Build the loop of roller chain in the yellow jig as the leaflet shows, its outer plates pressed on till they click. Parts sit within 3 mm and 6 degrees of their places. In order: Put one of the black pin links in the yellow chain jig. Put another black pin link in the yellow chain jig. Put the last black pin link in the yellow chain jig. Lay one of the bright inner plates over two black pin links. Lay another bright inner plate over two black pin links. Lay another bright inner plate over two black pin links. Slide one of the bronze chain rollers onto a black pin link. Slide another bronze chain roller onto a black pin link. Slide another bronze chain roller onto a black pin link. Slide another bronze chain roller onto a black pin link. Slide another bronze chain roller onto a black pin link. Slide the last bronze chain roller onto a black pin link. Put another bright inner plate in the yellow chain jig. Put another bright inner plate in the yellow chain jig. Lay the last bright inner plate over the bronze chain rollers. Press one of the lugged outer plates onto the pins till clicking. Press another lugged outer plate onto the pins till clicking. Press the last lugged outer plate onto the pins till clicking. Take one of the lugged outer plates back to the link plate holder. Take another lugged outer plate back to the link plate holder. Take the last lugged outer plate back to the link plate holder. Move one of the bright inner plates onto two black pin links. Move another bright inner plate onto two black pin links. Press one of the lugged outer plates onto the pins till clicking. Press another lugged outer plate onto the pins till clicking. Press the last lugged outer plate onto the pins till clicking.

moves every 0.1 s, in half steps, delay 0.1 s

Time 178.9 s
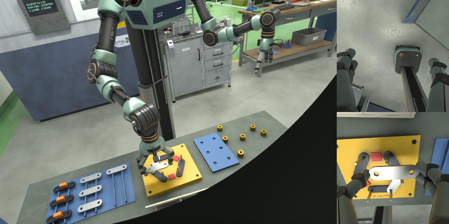C535 R470648373500600500404500472082t500451645i512549647m488549647e421576437 L609619496500600500431500428126t500575645i512426647m488426647e555587548

R542504502
R522504503
R508500503
hold
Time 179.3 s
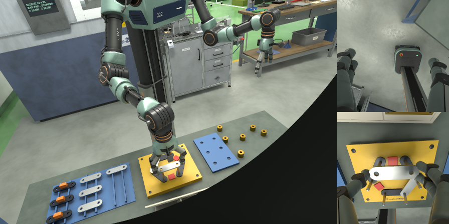C535 R479650373500600500404500472082t500451645i512549647m488549647e432580437 L609619496500600500431500428126t500575645i512426647m488426647e554587548

hold
hold
R499498502
R497498501
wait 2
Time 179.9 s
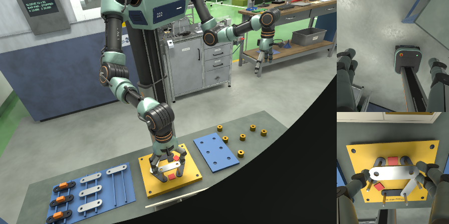C535 R478650373500600500404500472082t500451645i512549647m488549647e432580437 L609619496500600500431500428126t500575645i512426647m488426647e555587548

hold
R501504503
R502512504
R502514504500498500500
R499514504
